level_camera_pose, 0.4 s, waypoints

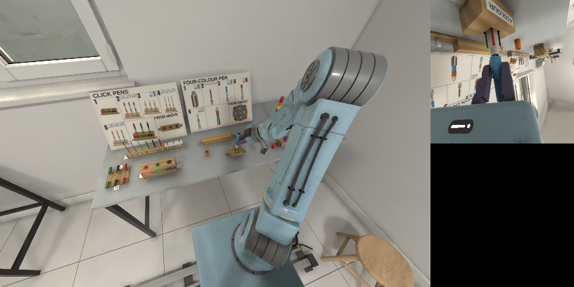R 116 515 486, -71 68 18, -24 1 -97, 18. Camera 610, 0 73 68, 100 0 0
R529629372429568518476501403018

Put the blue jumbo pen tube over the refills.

R529630372429568518476501403000
